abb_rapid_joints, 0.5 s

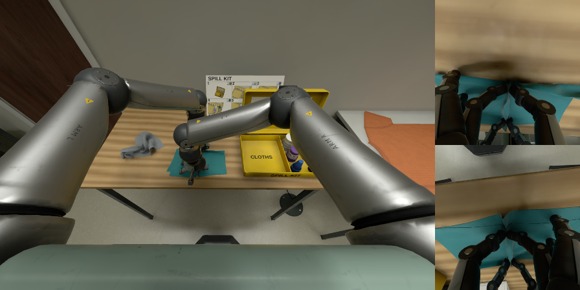R joints 89 -6 -111 90 -69 -15 98, 472 98 18, 24 2 -97, 3 100 3, 0, tips 0 -12 143, 23 79 145, 0 5 143, -23 78 145. L joints 97 7 -129 69 -60 25 -118, 579 97 18, -14 1 -99, -3 -100 -1, 1, tips 0 12 144, 23 -85 142, 0 -7 145, -23 -80 144. Torso joints 777. Base. Head 0 52. Camera 130 1 647, 61 0 -79, 0 -100 0
T_ROB_R: MoveAbsJ [89.0,-6.1,-111.2,90.0,-69.3,-15.2,98.2], vmax, fine, tool0;
T_ROB_R: g_MoveTo 0.0;
T_ROB_R: Set_thumb [0.0,-12.0,143.5];
T_ROB_R: Set_index [23.0,79.4,144.6];
T_ROB_R: Set_middle [0.0,5.0,143.2];
T_ROB_R: Set_ring [-23.0,78.0,145.3];
T_ROB_L: MoveAbsJ [96.6,7.3,-128.7,69.3,-60.5,25.5,-118.0], vmax, fine, tool0;
T_ROB_L: g_MoveTo 0.6;
T_ROB_L: Set_thumb [0.0,11.6,143.9];
T_ROB_L: Set_index [23.0,-85.4,141.8];
T_ROB_L: Set_middle [0.0,-6.8,144.7];
T_ROB_L: Set_ring [-23.0,-80.0,144.4];
Set_torso [777.5];
Set_base [0.0,0.0,0.0];
Set_head [0.1,51.9];

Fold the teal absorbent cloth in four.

T_ROB_R: MoveAbsJ [96.2,-6.8,-109.1,95.1,-71.7,-9.8,103.7], vmax, fine, tool0;
T_ROB_R: Set_thumb [0.0,-9.0,142.6];
T_ROB_R: Set_index [23.0,77.8,144.4];
T_ROB_R: Set_middle [0.0,3.0,143.2];
T_ROB_R: Set_ring [-23.0,78.7,144.4];
T_ROB_L: MoveAbsJ [102.4,10.6,-126.2,76.3,-63.6,26.2,-116.3], vmax, fine, tool0;
T_ROB_L: g_MoveTo 0.0;
T_ROB_L: Set_thumb [0.0,0.9,139.0];
T_ROB_L: Set_index [23.0,-80.1,143.9];
T_ROB_L: Set_middle [0.0,8.7,136.7];
T_ROB_L: Set_ring [-23.0,-77.6,145.5];
Set_base [0.1,-0.1,0.0];
